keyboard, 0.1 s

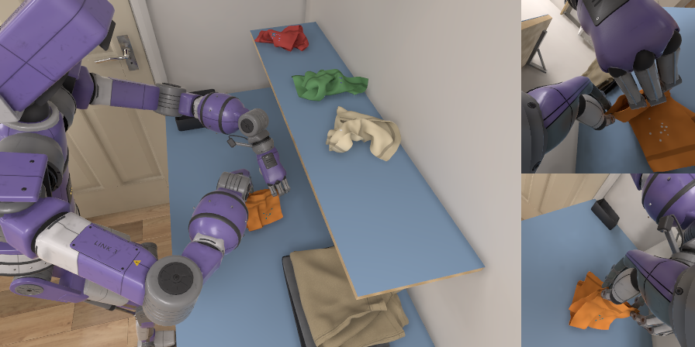R -76 823 608, 20 98 7, -17 -4 98, 0, tips 15 39 124, 21 52 122, 4 56 126, -13 60 122. L 22 824 632, 20 98 3, -33 4 94, 0, tips 16 -41 123, 21 -56 124, 4 -56 126, -13 -60 122. Base. Camera 1700, -2 76 65, 100 3 0

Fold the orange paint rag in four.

R> d2 r2 s6 x1 L> d2 r2 s6
